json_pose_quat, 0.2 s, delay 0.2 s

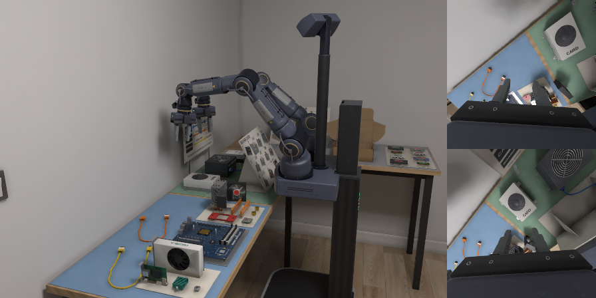R 548 55 311, -3 3 -100, -64 -77 0, 44. L 580 255 313, 9 9 -99, -63 -76 -13, 48. Base. Camera -225 1864 748, 34 -90 -26, -94 -34 -2
{"right": {"position": [0.548, 0.055, 0.311], "rotation": [0.007, -0.940, 0.340, 0.018], "gripper": 0.044}, "left": {"position": [0.580, 0.255, 0.313], "rotation": [0.059, -0.939, 0.338, -0.024], "gripper": 0.048}, "base": [0.000, 0.000, 0.000]}

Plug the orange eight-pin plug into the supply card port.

{"right": {"position": [0.547, 0.057, 0.311], "rotation": [0.006, -0.940, 0.340, 0.018]}, "left": {"position": [0.580, 0.257, 0.313]}, "base": [0.008, 0.097, 0.003]}
